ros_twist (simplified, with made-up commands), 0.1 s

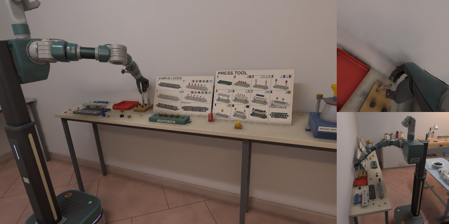R 643 -318 128, 0 -1 -100, 100 0 0, 26, tips 15 26 124, 23 68 125, 6 67 125, -10 40 66, -21 39 60. Base. Camera -666 -1184 457, 85 43 -31, 42 -90 -8

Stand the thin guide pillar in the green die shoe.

twist: {linear: {x: 0.003, y: 0.002, z: -0.030}, angular: {x: 0.00, y: 0.00, z: 0.00}}
gripper: {position: 0.018}
thumb: {thumb_x: 0.000, thumb_y: 0.013, thumb_z: 0.000}
index: {index_x: 0.000, index_y: -0.016, index_z: 0.000}
middle: {middle_x: 0.000, middle_y: -0.017, middle_z: 0.000}
ring: {ring_x: 0.000, ring_y: 0.000, ring_z: 0.000}
little: {little_x: 0.000, little_y: 0.000, little_z: 0.000}
cmd_vel: {linear: {x: 0.000, y: 0.000}, angular: {z: 0.00}}
